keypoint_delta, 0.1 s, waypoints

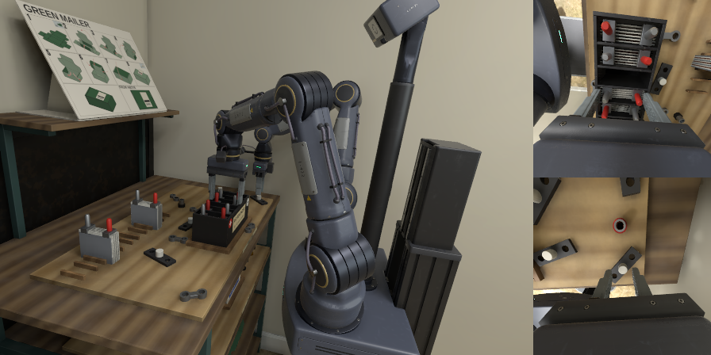R 10 390 1132, 0 100 0, 18 0 98, 36. L -91 330 862, 0 100 0, -98 0 21, 77. Base. Camera 449, 3 29 96, 100 -10 0

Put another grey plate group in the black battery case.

R500500500499500495501500504 L494474500501499501500499498 B501500500
